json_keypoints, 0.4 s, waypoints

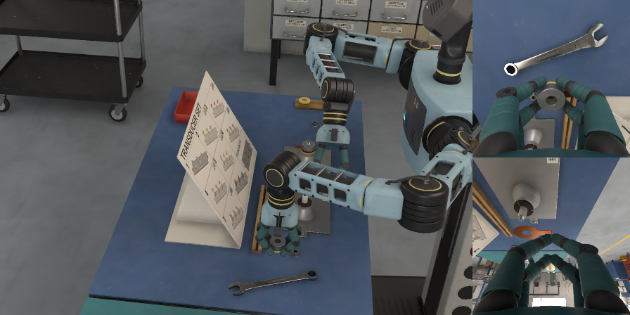R 339 140 134, 6 57 -82, -100 10 -1, 0, tips 18 -5 131, 19 7 131, -19 5 130, -19 -6 130. L 472 330 72, 0 0 -100, 99 -10 0, 12, tips 19 14 129, 19 -14 130, -19 -16 130, -19 16 130. Base. Camera 565 1517 1164, 1 -82 -58, -100 -2 2
{"right": {"points": [331.5, 71.4, 232.8, 348.8, 138.6, 134.5, 328.9, 140.6, 134.3], "thumb": [18.3, -4.6, 130.6], "index": [18.6, 6.8, 131.0], "middle": [-18.6, 5.0, 130.0], "ring": [-18.6, -5.6, 130.0]}, "left": {"points": [472.3, 329.6, 192.4, 487.9, 328.1, 72.4, 456.4, 331.3, 72.4], "thumb": [19.3, 14.2, 129.4], "index": [18.6, -13.7, 129.7], "middle": [-18.6, -16.0, 130.0], "ring": [-18.6, 15.8, 130.1]}, "base": [0.0, 0.0, 0.000]}

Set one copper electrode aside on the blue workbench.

{"right": {"points": [250.9, 53.2, 181.6, 268.7, 120.2, 83.2, 248.8, 122.3, 83.0], "thumb": [18.3, 7.4, 124.3], "index": [18.6, -12.5, 120.5], "middle": [-18.6, -11.0, 120.8], "ring": [-18.6, 10.4, 120.8]}, "left": {"points": [472.0, 329.2, 193.0, 481.9, 328.5, 73.0, 462.0, 330.5, 73.0], "thumb": [18.6, 9.7, 127.8], "index": [18.6, -4.7, 126.1], "middle": [-18.6, -6.1, 126.0], "ring": [-18.6, 5.4, 126.0]}, "base": [0.1, 0.0, 0.000]}
